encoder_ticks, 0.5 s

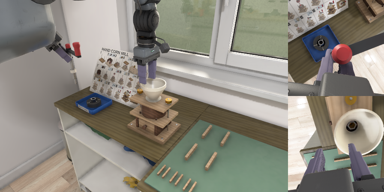R joints 98 54 -113 125 -73 -6 90, 374 -250 1053, 1 1 -100, 94 -35 1, 47. L joints 79 61 -95 122 -45 -8 81, 450 149 1075, 26 -51 -82, -89 -46 0, 15. Torso joints 640. Base. Camera -299 -462 1366, 83 28 -49, 30 -95 -3
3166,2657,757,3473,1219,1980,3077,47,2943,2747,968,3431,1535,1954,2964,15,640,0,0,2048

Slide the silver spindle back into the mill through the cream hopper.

3198,2975,748,3575,1248,1972,2967,91,3001,2527,999,3442,1444,1843,3230,0,639,0,0,2048
